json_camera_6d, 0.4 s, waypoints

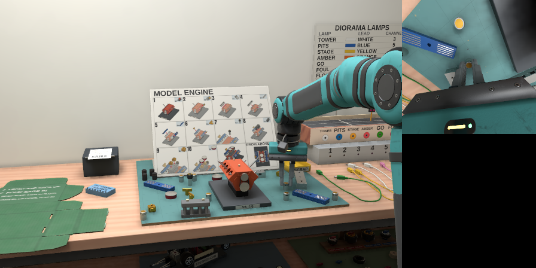R 262 146 1193, 1 97 24, -99 -3 16, 15. Camera 473, -1 -97 -24
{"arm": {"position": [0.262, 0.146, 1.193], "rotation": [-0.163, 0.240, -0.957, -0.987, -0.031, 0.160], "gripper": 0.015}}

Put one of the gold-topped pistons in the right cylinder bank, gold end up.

{"arm": {"position": [0.222, 0.086, 1.184], "rotation": [0.037, 0.187, -0.982, -0.923, -0.370, -0.105], "gripper": 0.008}}
